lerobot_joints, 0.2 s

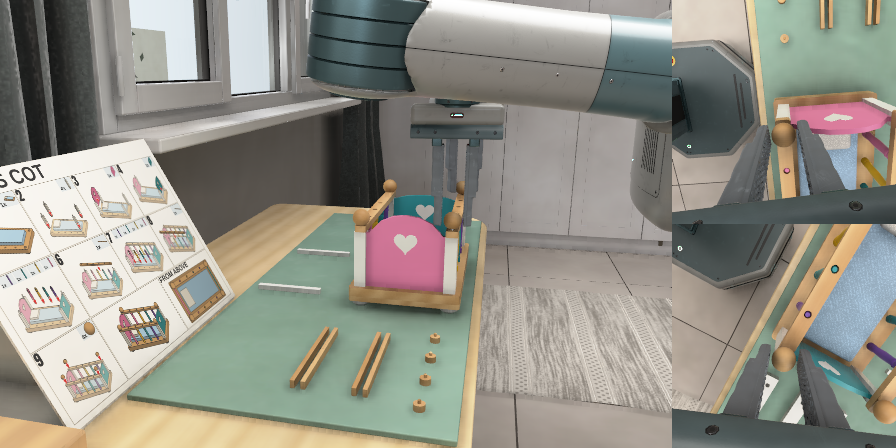R joints 103 46 -93 140 -80 87 162, 400 -189 159, 0 0 -100, 93 36 0, 31. L joints 96 28 -85 134 99 -92 -159, 400 81 160, 0 0 -100, 100 7 0, 31. Torso joints 580. Base. Camera 343 985 374, 25 -94 -24, -97 -25 0
{"right_j1.pos": 102.6, "right_j2.pos": 46.3, "right_j3.pos": -92.8, "right_j4.pos": 139.6, "right_j5.pos": -79.5, "right_j6.pos": 87.4, "right_j7.pos": 161.8, "right_grip.pos": 24, "left_j1.pos": 95.9, "left_j2.pos": 28.2, "left_j3.pos": -84.8, "left_j4.pos": 134.3, "left_j5.pos": 99.1, "left_j6.pos": -92.1, "left_j7.pos": -159.3, "left_grip.pos": 24, "t1.pos": 579.7, "forward.pos": 0.0, "left.pos": 0.0, "turn_left.pos": 0.0}

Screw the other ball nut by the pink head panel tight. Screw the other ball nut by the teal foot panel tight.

{"right_j1.pos": 101.2, "right_j2.pos": 46.3, "right_j3.pos": -90.5, "right_j4.pos": 139.4, "right_j5.pos": -79.1, "right_j6.pos": 89.1, "right_j7.pos": 133.9, "right_grip.pos": 24, "left_j1.pos": 97.7, "left_j2.pos": 28.2, "left_j3.pos": -85.8, "left_j4.pos": 133.9, "left_j5.pos": 100.3, "left_j6.pos": -91.0, "left_j7.pos": -132.2, "left_grip.pos": 28, "t1.pos": 579.8, "forward.pos": 0.0, "left.pos": 0.1, "turn_left.pos": 0.0}
